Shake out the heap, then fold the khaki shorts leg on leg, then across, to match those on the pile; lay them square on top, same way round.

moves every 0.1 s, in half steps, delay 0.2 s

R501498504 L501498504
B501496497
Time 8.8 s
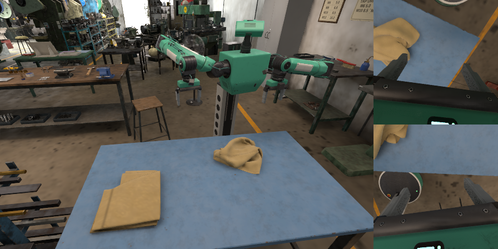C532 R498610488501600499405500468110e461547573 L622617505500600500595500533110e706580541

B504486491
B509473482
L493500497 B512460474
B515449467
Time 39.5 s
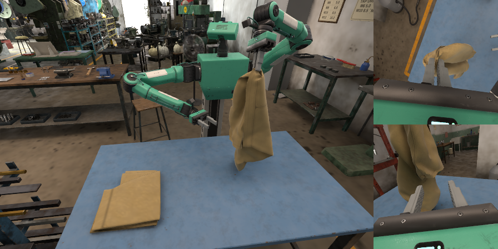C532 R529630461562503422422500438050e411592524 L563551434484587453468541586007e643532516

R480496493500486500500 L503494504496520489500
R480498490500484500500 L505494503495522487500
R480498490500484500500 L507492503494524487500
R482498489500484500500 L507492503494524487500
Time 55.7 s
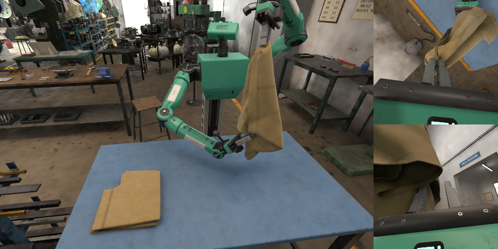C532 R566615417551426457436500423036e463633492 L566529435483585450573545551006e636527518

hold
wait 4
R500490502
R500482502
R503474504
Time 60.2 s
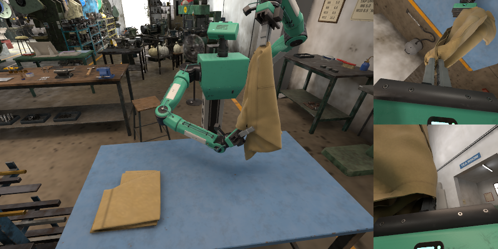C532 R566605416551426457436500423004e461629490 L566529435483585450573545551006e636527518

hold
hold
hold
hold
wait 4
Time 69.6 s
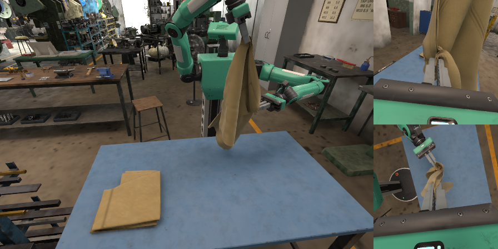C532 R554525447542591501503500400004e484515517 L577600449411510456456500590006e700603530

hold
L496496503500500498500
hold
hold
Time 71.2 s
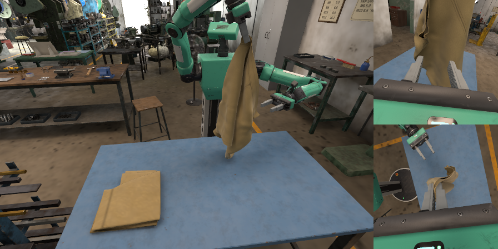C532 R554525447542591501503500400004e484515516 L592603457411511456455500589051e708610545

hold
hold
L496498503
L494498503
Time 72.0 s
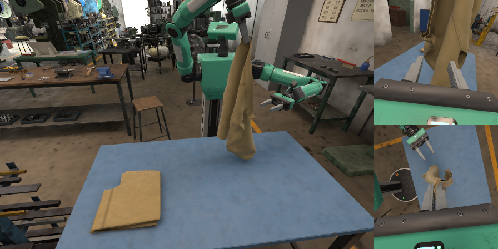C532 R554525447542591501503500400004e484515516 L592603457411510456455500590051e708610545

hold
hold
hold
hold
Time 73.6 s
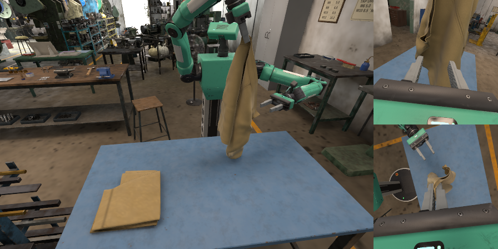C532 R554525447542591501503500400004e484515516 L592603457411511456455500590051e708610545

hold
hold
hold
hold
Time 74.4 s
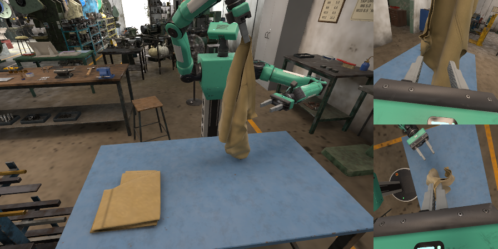C532 R554525447542591501503500400004e484515516 L592603457411511456455500590051e708610545

hold
hold
hold
hold
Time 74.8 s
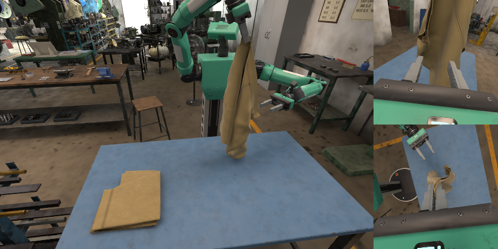C532 R554525447542591501503500400004e484515516 L592603457411511456455500590051e708610545

hold
hold
hold
hold
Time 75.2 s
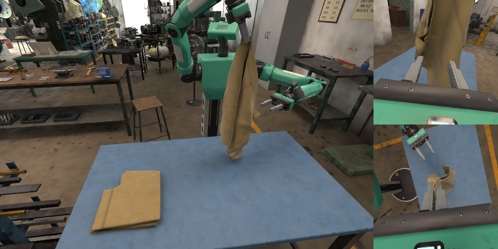C532 R554525447542591501503500400004e484515516 L592603457411511456455500590051e708610545

hold
hold
hold
hold
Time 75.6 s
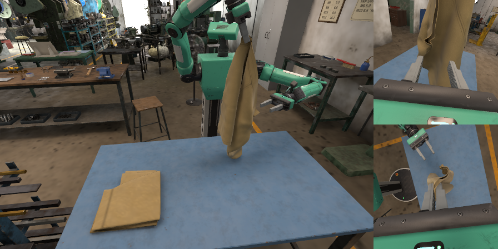C532 R554525447542591501503500400004e484515516 L592603457411511456455500590051e708610545

hold
hold
hold
hold
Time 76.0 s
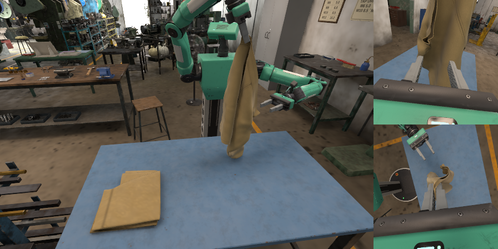C532 R554525447542591501503500400004e484515516 L592603457411511456455500590051e708610545

hold
hold
L495494495498504500500
L491490485498508500497
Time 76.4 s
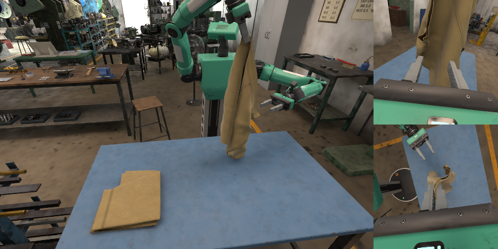C532 R554525447542591501503500400004e484515516 L592603457411511456455500590051e708610545

L485486472500512502500
L479484465500514502500
L473486462498516502500
L469486465498518502497
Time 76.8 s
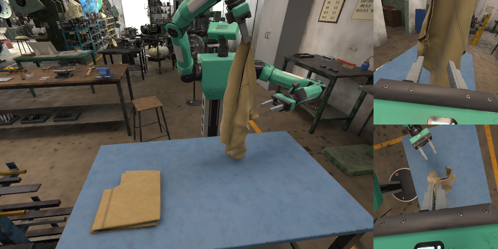C532 R554525447542591501503500400004e484515516 L589601452408509463463499593048e703615538

L462488472498518502500
L458490479498518502500
L452496482
L450498485e464498462
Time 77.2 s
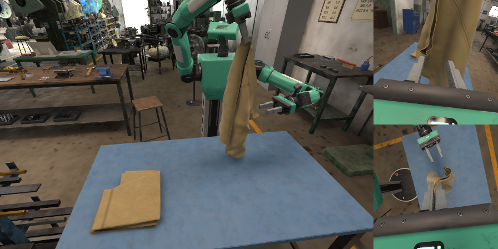C532 R554525447542591501503500400004e484515517 L582599445403507475475500597045e693619527

L449500489500500500500e469494467
L452500493e472496471
L458502496
L471502497
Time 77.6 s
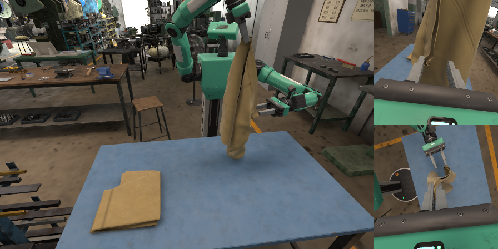C532 R554525447542591501503500400004e484515517 L572599442403507477477500597045e687619520

L484500501
hold
hold
L500498502500500500484
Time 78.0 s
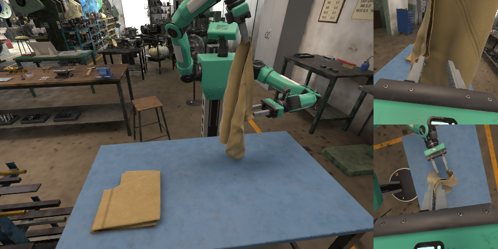C532 R554525447542591501503500400004e484515517 L568600441403507477477500597045e685618518

hold
hold
hold
L499498504500500500484
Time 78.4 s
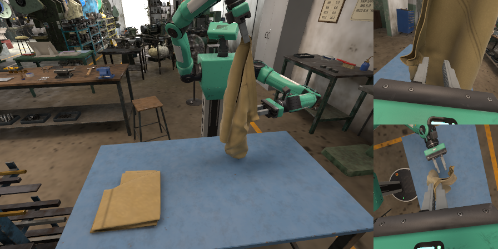C532 R554525447542591501503500400004e484515517 L568600441403507477477500597029e685618518

hold
L498498502
hold
L498498502498500500488
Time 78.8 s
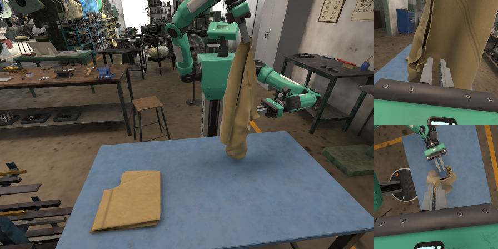C532 R554525447542591501503500400004e484515517 L568600441403507477477500597013e685618518

hold
hold
hold
hold
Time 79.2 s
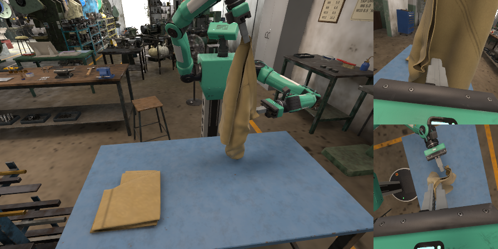C532 R554525447542591501503500400004e484515517 L568600441403507477477500597000e685619519

hold
hold
hold
hold
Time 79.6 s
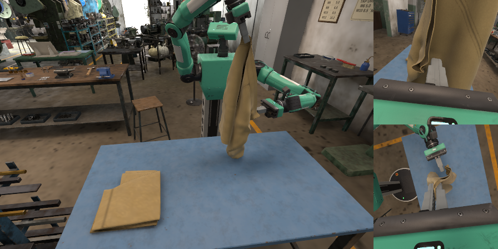C532 R554525447542591501503500400004e484515517 L568600441403507477477500597000e685619519

L518496507
L537494511500500500520
L552494515
L554494516500500500540
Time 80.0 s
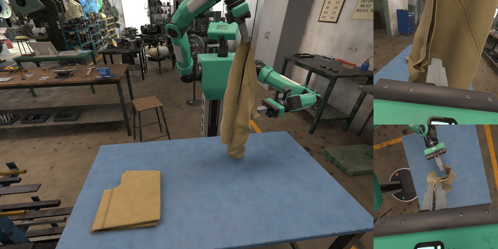C532 R554525447542591501503500400004e484515517 L572599442403507477477500597008e687619521

L548494516500500500535
L537496511
L520498507
hold
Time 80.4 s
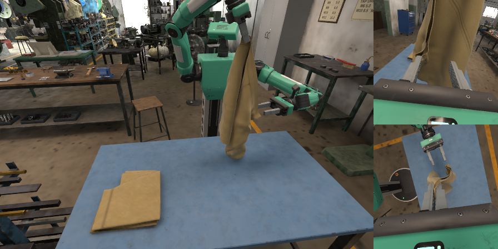C532 R554525447542591501503500400004e484515517 L582599445403507477477500597055e693620527

hold
hold
hold
hold
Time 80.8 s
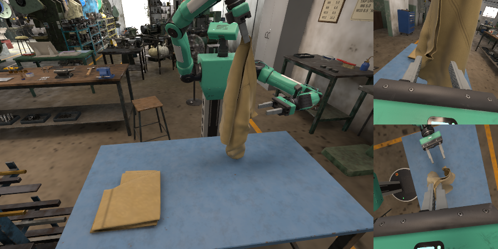C532 R554525447542591501503500400004e484515517 L583599445403507477477500597055e693620527

hold
hold
hold
hold
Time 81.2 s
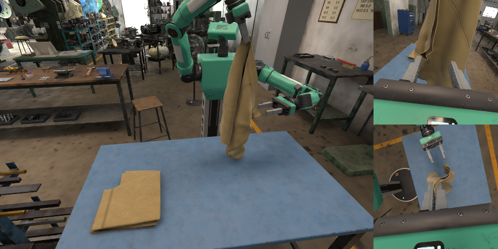C532 R554525447542591501503500400004e484515517 L583599445403507477477500597055e693620527

hold
hold
hold
hold
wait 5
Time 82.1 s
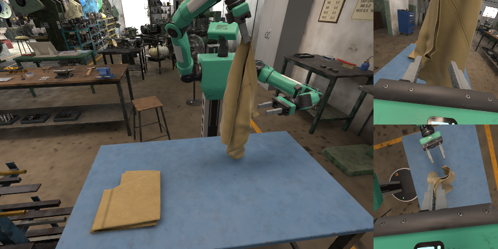C532 R554525447542591501503500400004e484515517 L583599445403507477477500597055e693620527

hold
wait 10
L497498496500502500500
L495498487500504500503
L489498476500508500500
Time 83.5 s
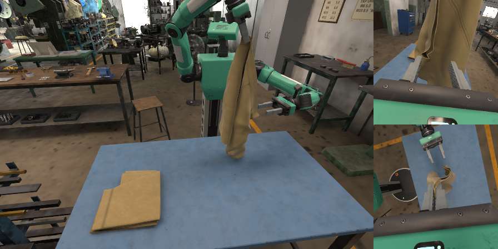C532 R554525447542591501503500400004e484515517 L583599445403507477477500597055e693620527

L486498468500510498500
L476500472500510498500
L470500479500508500500
L461500487
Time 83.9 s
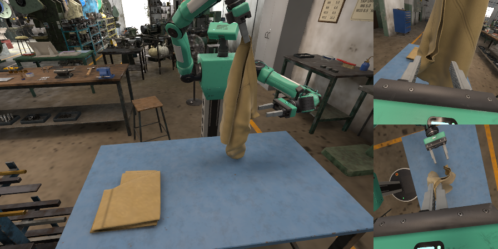C532 R554525447542591501503500400004e484515517 L581599439402507483483500599058e686620520

L460500491500500500503
L458500496
L459500497e476494480
L465500500e481494483
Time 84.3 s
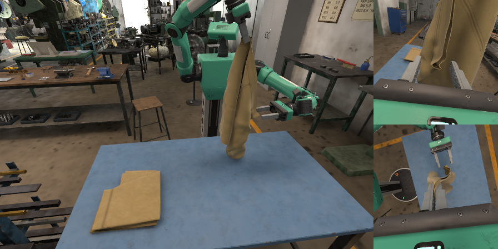C532 R554525447542591501503500400004e484515517 L573600436401507485485500599061e680621515

L476500504
L487502505
L494498503
hold
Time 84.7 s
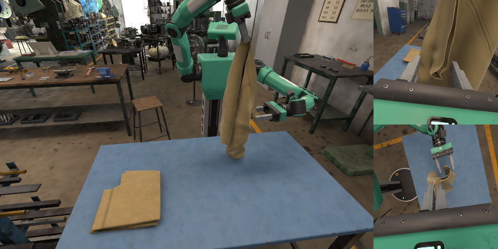C532 R554525447542591501503500400004e484515517 L567600435401507485485500599061e678620513

L501498504500500500479
hold
hold
L498498502
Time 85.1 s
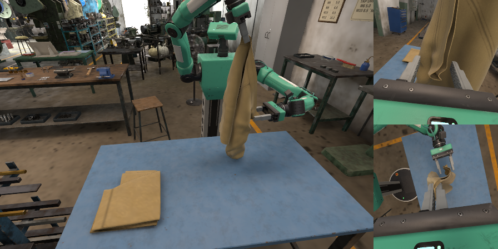C532 R554525447542591501503500400004e484515517 L567600436401507485485500599047e678620513

L498498502500500500480
hold
hold
hold
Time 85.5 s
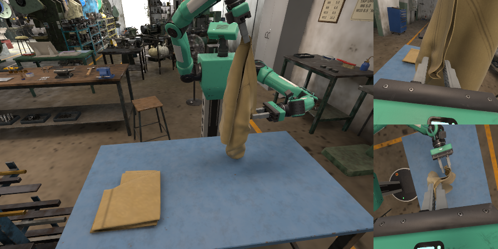C532 R554525447542591501503500400004e484515517 L567600436401507485485500599020e678620513

L498498502498500500490
L498498502498500500490
L498498502500500500495
L500496502500500500495
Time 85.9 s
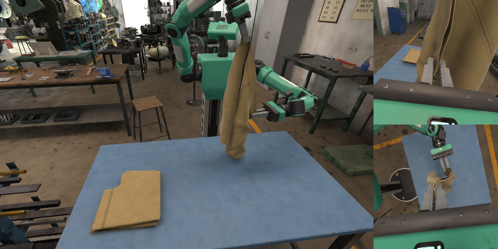C532 R554525447542591501503500400004e484515517 L566600435401507485485500599010e678620513

hold
hold
hold
hold
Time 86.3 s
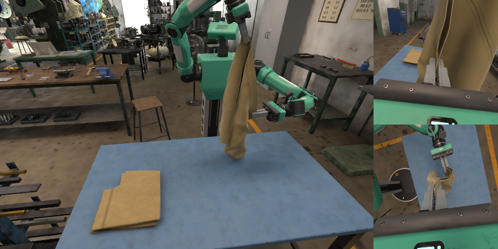C532 R554525447542591501503500400004e484515517 L567600435401507485485500599004e678620513

hold
hold
hold
hold
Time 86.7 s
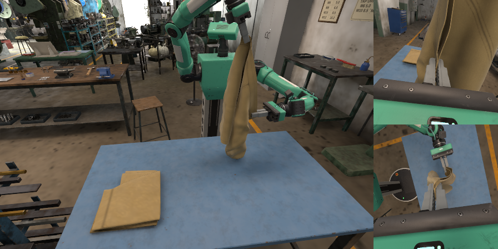C532 R554525447542591501503500400004e484515517 L567600435401507485485500599004e678620513

hold
hold
hold
hold
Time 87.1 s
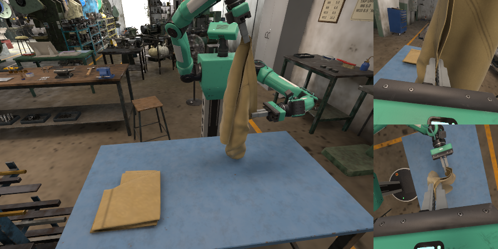C532 R554525447542591501503500400004e484515517 L567600435401507485485500599004e678620513

hold
hold
hold
hold
hold
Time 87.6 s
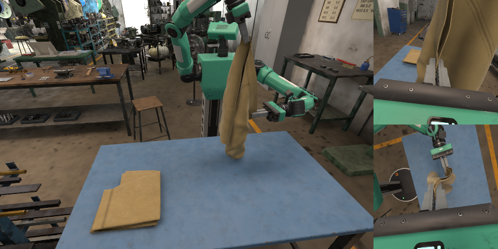C532 R554525447542591501503500400004e484515517 L567600435401507485485500599004e678620513

hold
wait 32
R494498503500500498500 L511494506501500496500
R488500502499500496500 L528490507502502489500
R480502502499498494500 L545480510501502484500
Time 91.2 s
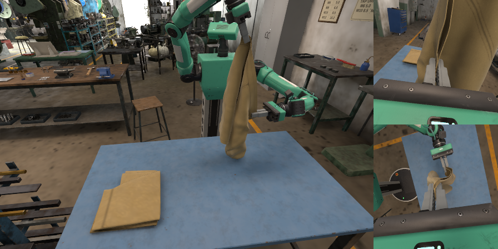C532 R554525447542591501503500400004e483515517 L567600435401507485485500599004e679620514

R474504501501498494500 L555474512503502481500
R471508499501496494500 L561470513502500479500
R473510499501496492500 L561470513504500477500
R475512498501498492500 L558464516504502477500
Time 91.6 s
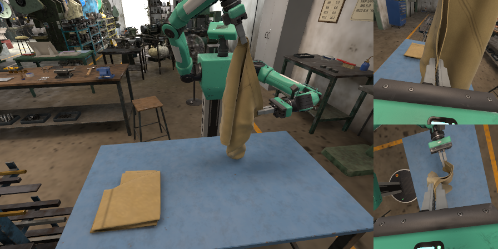C532 R550526447545589502504500400004e477517517 L577596437403518487486500599004e685610517

R475512498501498492500 L554462516504502477500
R475514498501496492500 L552460517503502475500
R477514498500496490500 L550458519503502475500
R479516498500498490500 L550452519502502475500e510436508
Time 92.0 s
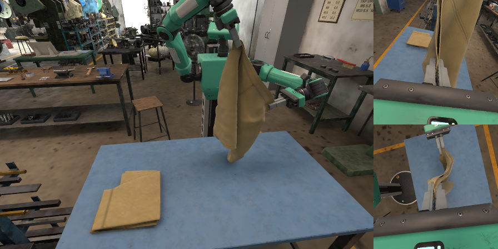C532 R545529446550586503506500400004e470519516 L589590440407535488487500599004e690599519

R481516497500498490500 L546452518502502475500
R484518499500498490500 L544446518502502475500
R484522499500498490500 L542448517504500477500
R486522499500498490500 L537444515504500477500
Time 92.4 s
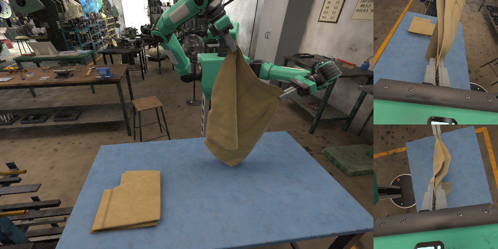C532 R541533444556583504508500400004e463522516 L599580443414551490488500599004e692586522

R486522499502498489500 L531444515503502475500
R486520501502498489500e481518495 L527442513502502475500
R488520500500498490500 L523442514502500475500
R490522502500498490500 L522440518503500475500
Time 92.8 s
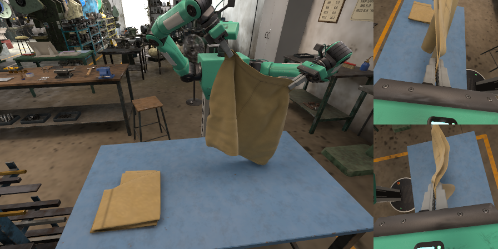C532 R539538444562578506509500400004e456526515 L607569445424565492489500599004e690575521

R490522502500498490500 L518436521504500477500
R490524500502498489500 L514436520502500477500
R492522499502498489500 L512438518502500477500
R494518501501500492500 L507448517502500479500
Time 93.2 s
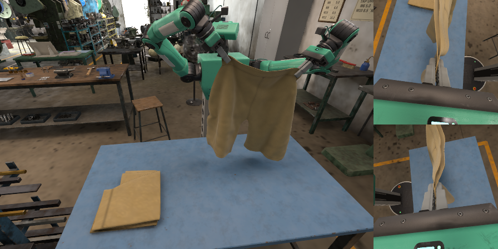C532 R537543443567573507510500401004e451530515 L611557448437577493489500599004e685563521

R496514503499500494500 L503460514501500486500
L502478510501500492500
hold
hold
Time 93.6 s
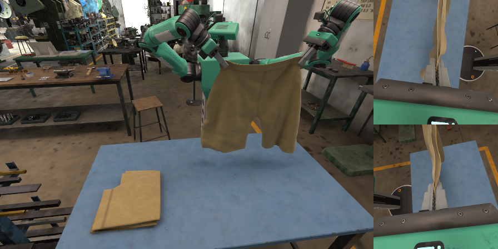C532 R535547443571570508511500401004e448533515 L612547451447585494489500599004e680555520

hold
hold
hold
R497498505 L501496504
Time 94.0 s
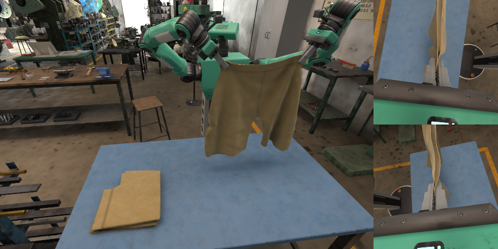C532 R536547443571570508511500401004e448533515 L613547451448585494489500599004e680555520

hold
hold
L501498504
hold
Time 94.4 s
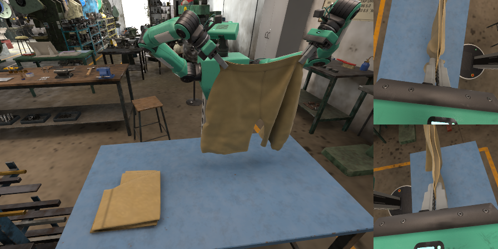C532 R535547443571570508511500401004e447533515 L613547451448585494489500599004e680555520

hold
hold
hold
hold
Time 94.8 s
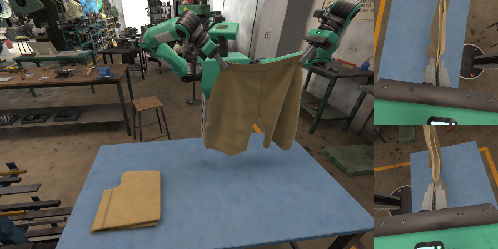C532 R535547443571570508511500401004e447533515 L613547451448585494489500599004e680555520

hold
hold
hold
hold
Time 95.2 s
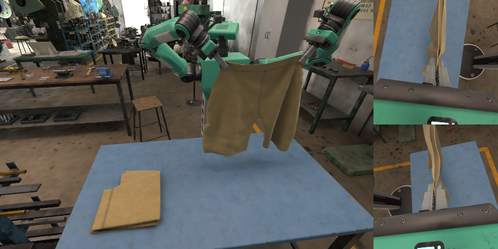C532 R535547443571570508511500401004e447533515 L613547451448585494489500599004e680555520

hold
hold
hold
hold
